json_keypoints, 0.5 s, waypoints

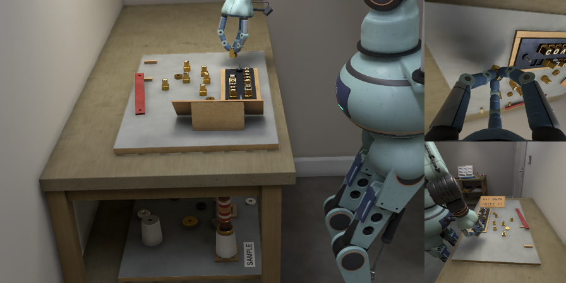R 386 -196 76, 13 23 -96, 44 86 27, 7, tips 0 -6 146, 13 7 147, -13 6 147. Base. Camera 390 1538 722, 4 -87 -49, -100 -2 -4
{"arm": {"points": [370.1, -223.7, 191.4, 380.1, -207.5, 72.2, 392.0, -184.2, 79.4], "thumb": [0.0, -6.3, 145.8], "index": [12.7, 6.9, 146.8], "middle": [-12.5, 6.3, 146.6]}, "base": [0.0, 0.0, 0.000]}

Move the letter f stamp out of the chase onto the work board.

{"arm": {"points": [369.6, -229.3, 179.4, 381.3, -208.8, 61.4, 390.3, -191.8, 66.9], "thumb": [0.0, -5.2, 145.4], "index": [4.1, 4.6, 142.9], "middle": [-3.6, 4.3, 142.7]}, "base": [0.1, 0.0, 0.000]}
